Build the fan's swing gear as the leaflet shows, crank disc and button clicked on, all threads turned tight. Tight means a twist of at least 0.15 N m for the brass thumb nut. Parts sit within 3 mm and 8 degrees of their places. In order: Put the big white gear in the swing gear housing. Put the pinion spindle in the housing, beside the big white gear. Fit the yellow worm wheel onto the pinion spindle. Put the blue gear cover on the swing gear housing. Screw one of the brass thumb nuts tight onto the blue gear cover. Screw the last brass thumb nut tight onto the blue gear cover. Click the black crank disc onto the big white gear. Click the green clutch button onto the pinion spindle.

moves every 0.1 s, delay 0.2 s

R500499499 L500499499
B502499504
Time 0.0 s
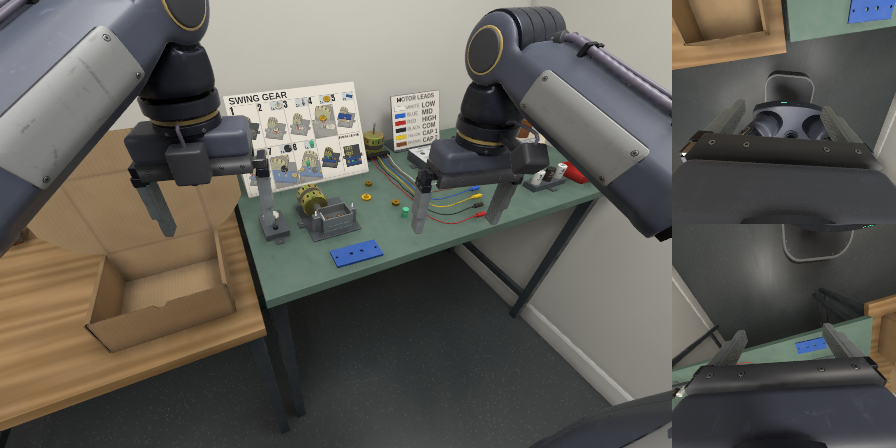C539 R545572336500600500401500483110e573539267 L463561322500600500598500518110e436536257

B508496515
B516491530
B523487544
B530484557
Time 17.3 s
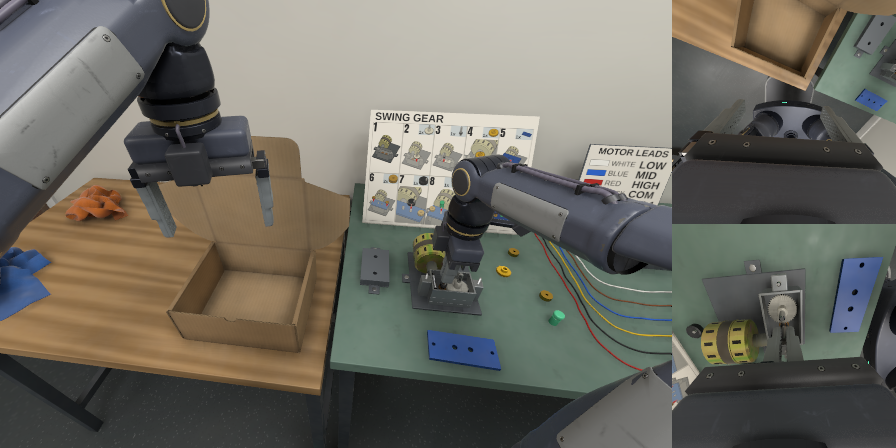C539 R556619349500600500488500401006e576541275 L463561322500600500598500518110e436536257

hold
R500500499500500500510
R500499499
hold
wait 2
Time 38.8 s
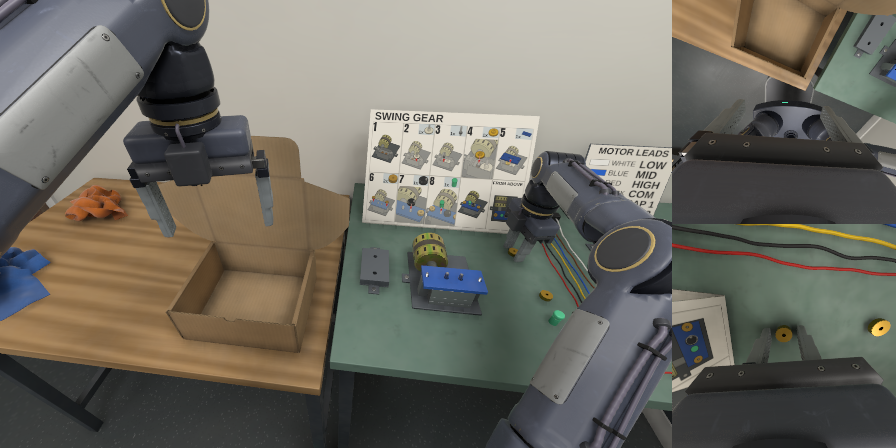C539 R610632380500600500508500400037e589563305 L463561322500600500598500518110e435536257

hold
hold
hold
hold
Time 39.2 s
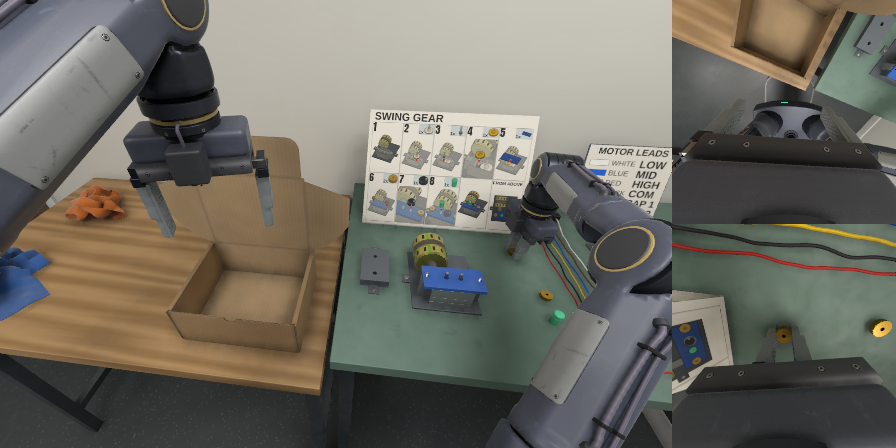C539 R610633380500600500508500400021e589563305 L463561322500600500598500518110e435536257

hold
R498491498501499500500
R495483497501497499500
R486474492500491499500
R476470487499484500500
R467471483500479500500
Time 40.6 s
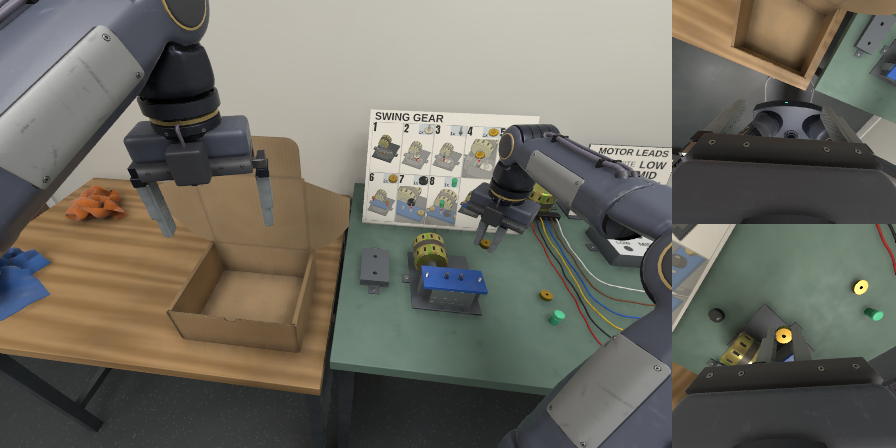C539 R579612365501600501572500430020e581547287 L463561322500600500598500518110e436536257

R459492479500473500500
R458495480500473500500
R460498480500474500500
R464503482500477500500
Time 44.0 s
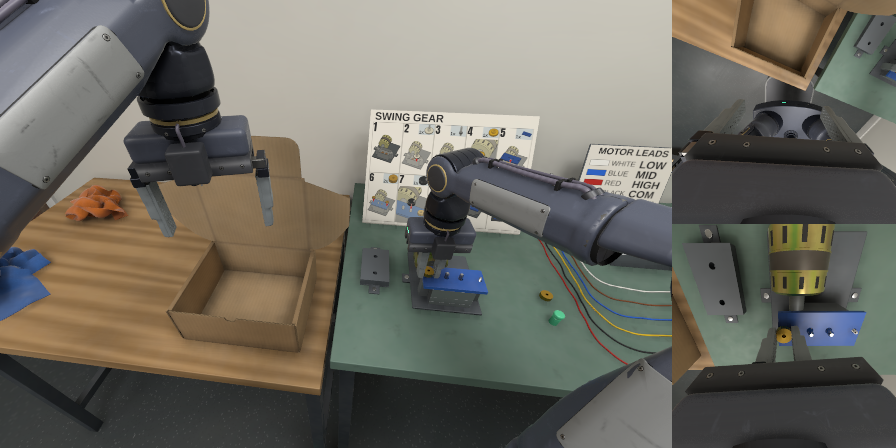C539 R547617350501600500600499496020e577542279 L463561322500600500598500518110e436536257

R500500499501562500500
R500500499501562500500
R500500499500563500500
R500500498500562500500
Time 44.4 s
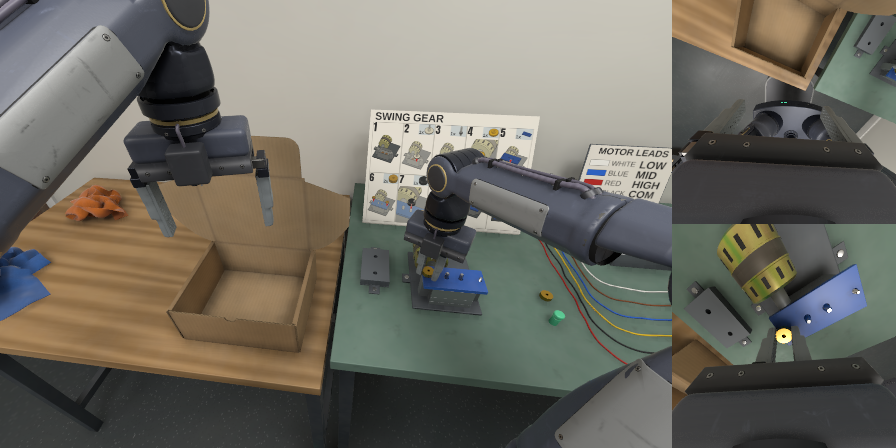C539 R547617350500600500575500434020e576542279 L463561322500600500598500518110e436536257

R500500498500563499500
R500500498500564499500
R500500498500563500500
R500500498500563500500
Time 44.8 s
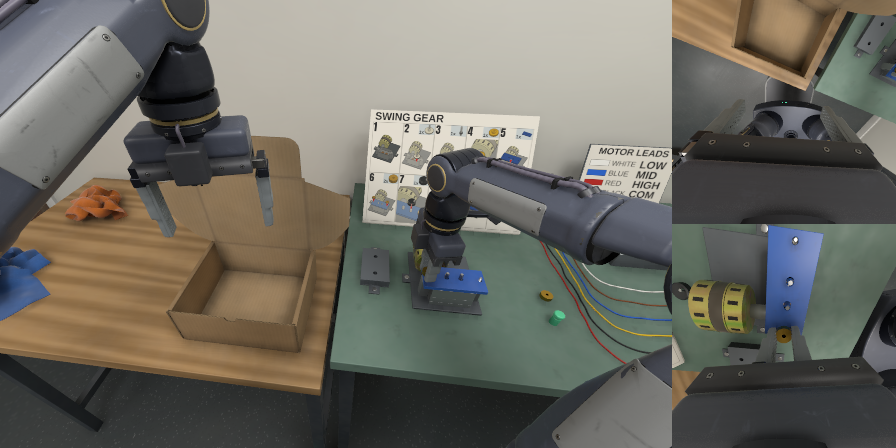C539 R547617350500600500496500400020e575541279 L463561322500600500598500518110e436536257

R500500498500562499500
R500500498500563499500
R500500497500563500500
R500500497501563500500
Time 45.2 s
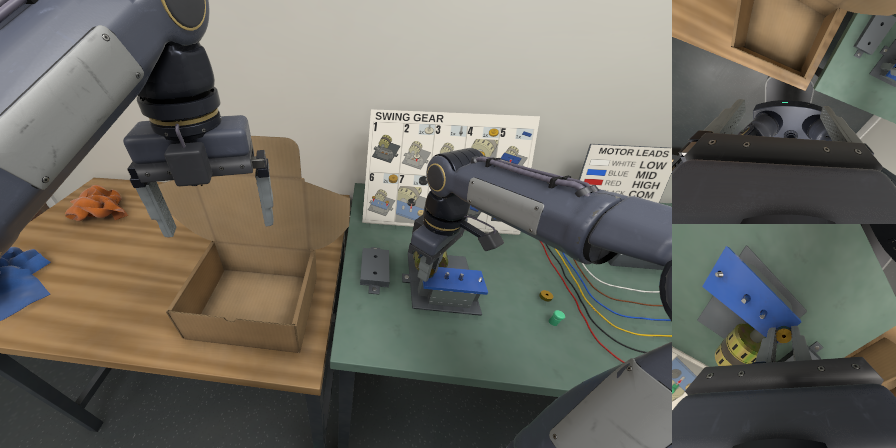C539 R547617350500600500413500450020e573541278 L463561322500600500598500518110e436536257

R500500497500562499500
R500500497500563500500
R500500497500564500500
R499500497500563500500
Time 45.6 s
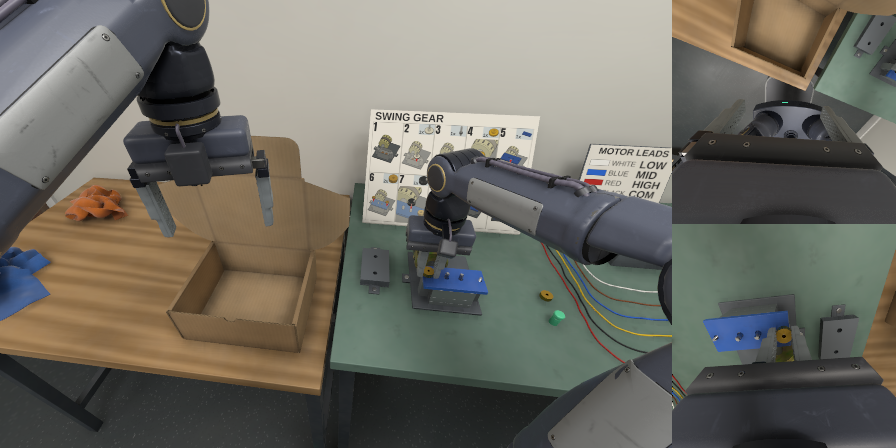C540 R547617350500600501407500537020e572540278 L463561322500600500598500518110e436536257

R499500497500563500500
R499500498500562500500
R499500498500564500500
R499500498500563500500
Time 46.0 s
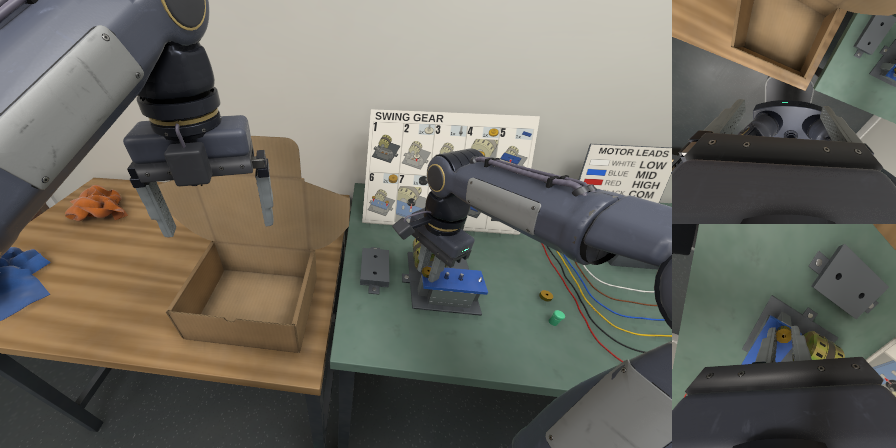C540 R547617350501600500460500592020e572540278 L463561322500600500598500518110e436536257

R499500498500562500500
R499500498500559500500
R499500498501541500500
R499500499501522500500
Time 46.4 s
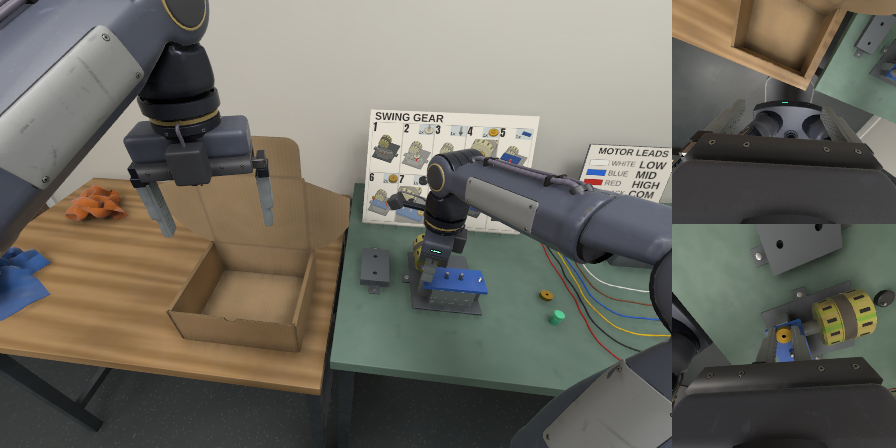C539 R547617350501600500547500588020e571540278 L463561322500600500598500518110e436536257

R499500499500511500500
R499500499500509500500
R499500499500509500500
R499500499500509500500
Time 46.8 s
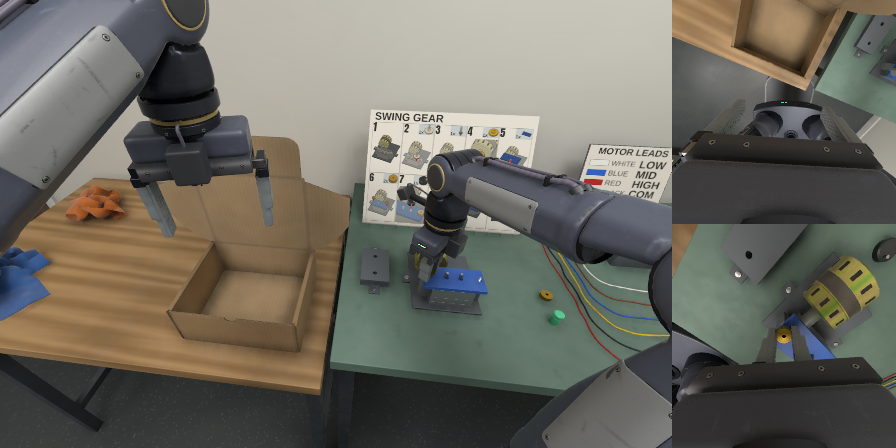C539 R547617350500600500573500568020e570539278 L463561322500600500598500518110e436536257

R499500499500509500500
R499500499500509500500
R499500499500509500500
R499500499500509500500
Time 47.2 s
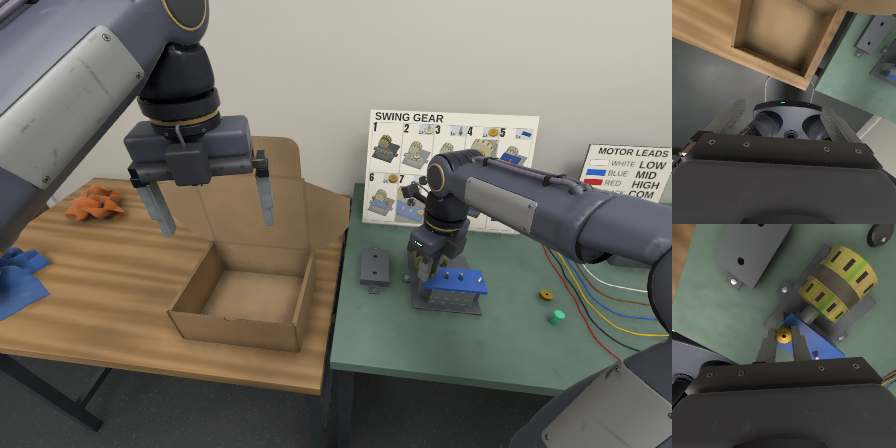C539 R547617350500600500581500558020e570539278 L463561322500600500598500518110e436536257

R499500499500509500500
R499501499500509500500
R499501499500509500500e491497499
R499501499500509500500e482495498
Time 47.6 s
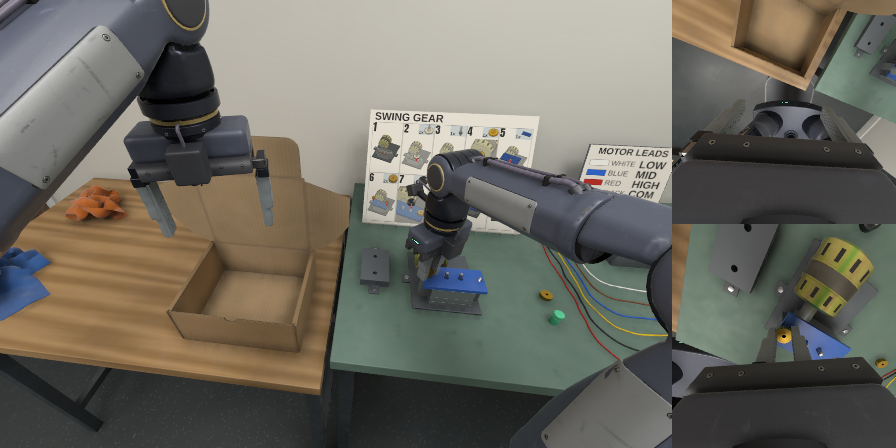C539 R547617350500600500589500545020e570539278 L463561322500600500598500518110e436536257

R499501499500509500500e476493496
R499501499500509500500e475494497
R499501499500509500500e475495497
R500501499500509500500e475496497
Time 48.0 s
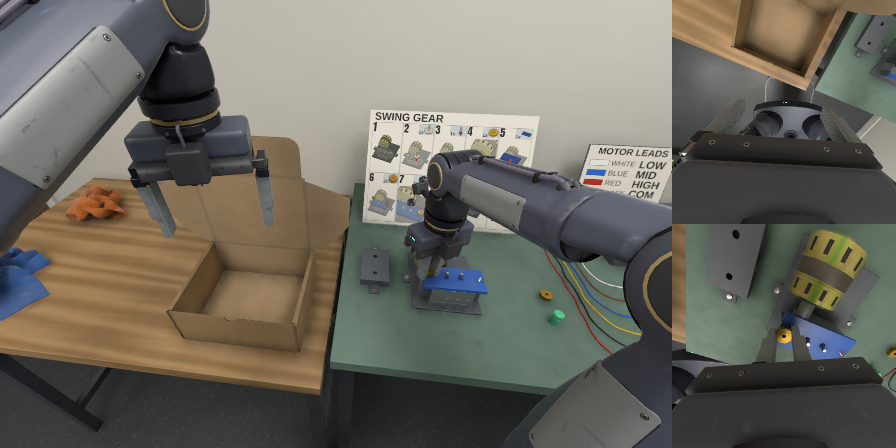C539 R547617350500600500594500535020e564538277 L463561322500600500598500518110e436536257

R500500499500509499500e475496498
R500500499500509499500e476497499
R500500499500509500500e476498499
R500500499500509500500e475499499
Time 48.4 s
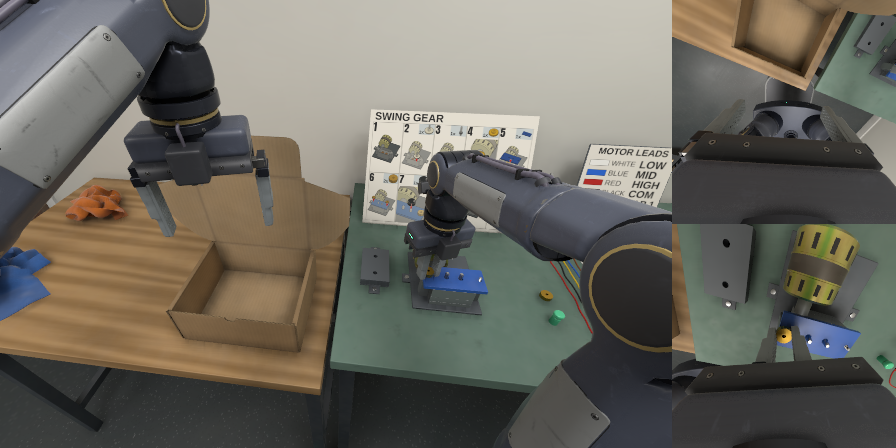C539 R547617350500600500597500522020e554536275 L463561322500600500598500518110e436536257

R500500499500509500500e475500500
R500500499500509500500e476500500
R500500499500509499500e476501501
R500500499500509499500e476502501
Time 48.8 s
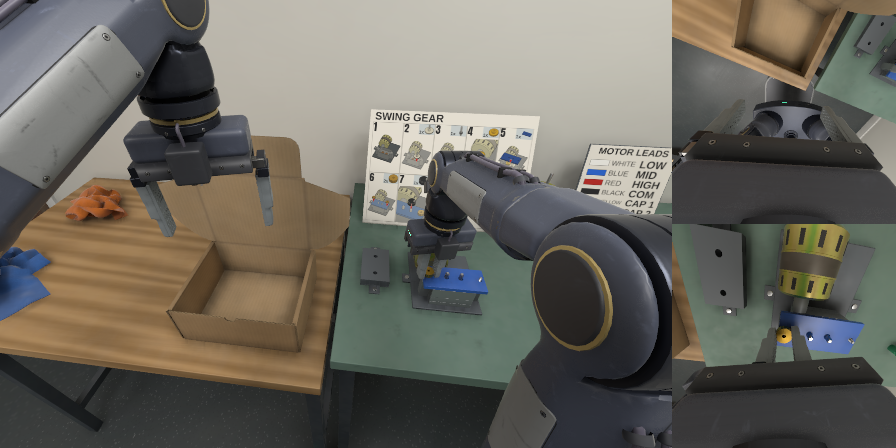C539 R547617350500600500600500509020e545535275 L463561322500600500598500518110e436536257

R500500499500509500511e476503502
R500500499500491500500e476504502
R500500499500463500500e488502501
R500500499500444500500
